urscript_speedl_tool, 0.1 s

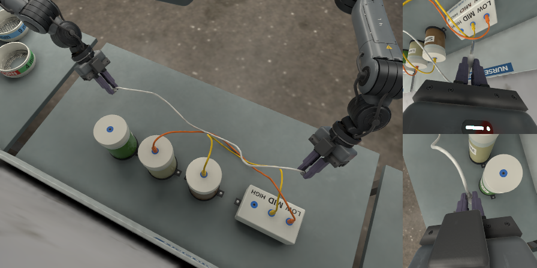R -313 769 498, 44 82 -37, -57 -6 -82, 13. L 272 688 184, -45 79 -43, 44 -23 -87, 13. Base. Camera 998, -1 92 39, 100 1 0

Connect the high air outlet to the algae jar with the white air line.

speedl(in_tool([0.087, 0.115, 0.009, -0.08, 0.61, 0.21]), a=5) # right
rq_move(255) # right
speedl(in_tool([-0.115, -0.019, 0.209, -0.14, -0.48, -0.43]), a=5) # left
rq_move(255) # left
set_base([0.000, 0.000, 0.00])
